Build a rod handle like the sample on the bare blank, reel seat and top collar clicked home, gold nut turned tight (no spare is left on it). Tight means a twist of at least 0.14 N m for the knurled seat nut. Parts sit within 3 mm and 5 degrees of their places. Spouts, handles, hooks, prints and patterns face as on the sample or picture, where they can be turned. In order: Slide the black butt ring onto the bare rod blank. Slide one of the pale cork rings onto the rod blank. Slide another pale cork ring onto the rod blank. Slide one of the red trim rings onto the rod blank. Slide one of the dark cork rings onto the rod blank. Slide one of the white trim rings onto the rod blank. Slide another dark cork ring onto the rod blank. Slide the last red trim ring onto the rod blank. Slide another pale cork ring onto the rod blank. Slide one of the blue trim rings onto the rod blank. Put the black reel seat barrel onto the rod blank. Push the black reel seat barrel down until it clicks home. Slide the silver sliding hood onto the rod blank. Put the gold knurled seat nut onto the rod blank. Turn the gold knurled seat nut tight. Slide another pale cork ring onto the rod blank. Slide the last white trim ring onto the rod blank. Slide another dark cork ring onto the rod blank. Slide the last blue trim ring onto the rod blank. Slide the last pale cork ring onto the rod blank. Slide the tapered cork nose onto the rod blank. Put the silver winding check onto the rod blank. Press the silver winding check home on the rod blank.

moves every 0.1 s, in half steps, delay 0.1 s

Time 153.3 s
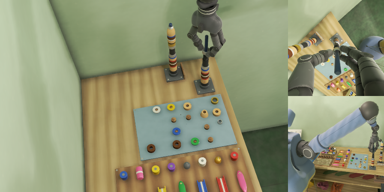C552 R530749488500600500582500443018t500480675i515520677m485520677e635624484

R503536498
R502536499
R502528499t500508498i500493498m500494498
R502512499t500503499i500498499m500498499
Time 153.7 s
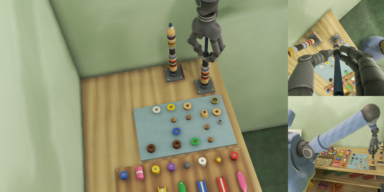C552 R530757488500600500582500443018t500479675i515520677m485520677e633629486

R503500498t500499500i500501500m500501500
R503500498t500498500i500503500m500502500
Rt500497500i500504500m500504500
Rt500496500i500505500m500504500
